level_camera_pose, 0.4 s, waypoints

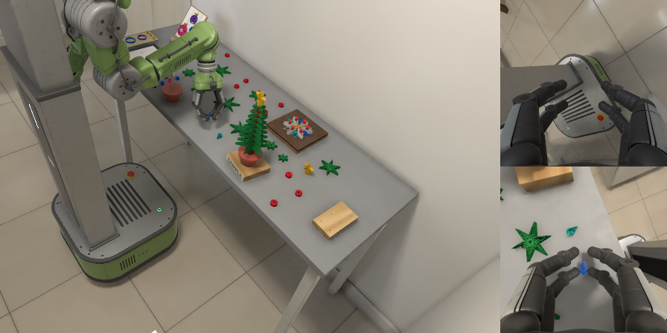R -32 798 966, 11 94 -32, -94 0 -33, 11, tips 18 -14 146, 18 14 146, -18 14 147, -18 -14 147. L -617 1112 1159, -8 91 -41, -7 41 91, 50, tips 18 33 147, 18 -33 147, -18 -33 147, -18 33 147. Base. Camera 1630, 10 73 68, 99 -13 0
R492700491511594468406500467011t500500500i500500500m500500500r500500500 L346778540492591459493541591050t500500500i500500500m500500500r500500500 B500500500

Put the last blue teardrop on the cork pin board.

R509696493490594467404500529012t500500501i500499500m500499500r500501499
